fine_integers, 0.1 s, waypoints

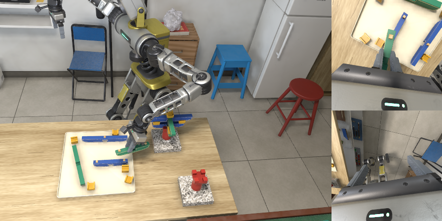R 387 -259 343, 0 0 -100, 0 -100 0, 110. L 342 498 132, 34 -5 -94, -14 -99 0, 19. Base. Camera 751 1262 1204, -44 -58 -69, -84 53 10
38686,-25860,34330,31412,8,-4,11000,34191,49776,13206,30646,-2129,5381,1884,0,0,0

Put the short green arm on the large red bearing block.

38696,-25881,34296,31413,5,-3,11000,32142,53035,14724,30984,278,5307,40,-2,-2,2
